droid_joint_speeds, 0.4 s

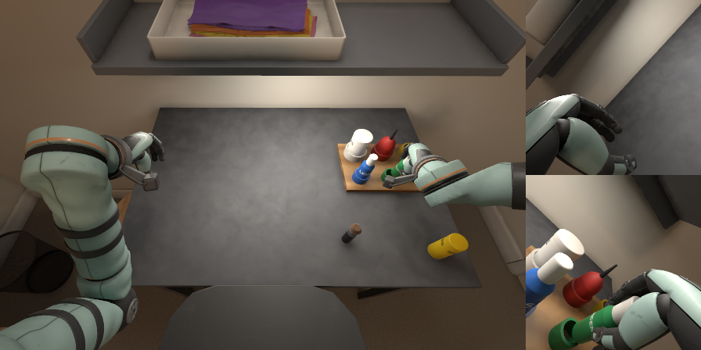R joints 68 82 -100 123 27 -76 135, 470 -361 114, 25 -15 -96, 92 -27 28, 21, tips 13 22 104, 17 56 105, 3 55 105. L joints 20 8 0 144 70 -155 75, 396 213 220, 7 0 -100, -100 1 -7, 29, tips 13 -19 104, 18 -60 105, 3 -60 105. Torso joints 252. Base. Head 0 52. Camera 126 -1 624, 52 0 -85, 0 -100 0

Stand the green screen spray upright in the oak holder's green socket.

[0.00, -0.06, 0.01, -0.04, 0.03, -0.02, 0.00, 0.93, 0.000, 0.000, 0.000, 0.000, 0.000, 0.000, 0.000, 0.000, 0.000, 0.00, 0.00, 0.00, 0.00, 0.00, 0.00, 0.00, 0.64, 0.000, 0.000, 0.000, 0.000, 0.000, 0.000, 0.000, 0.000, 0.000, 0.000, 0.000, 0.000, 0.000, 0.00, 0.00]
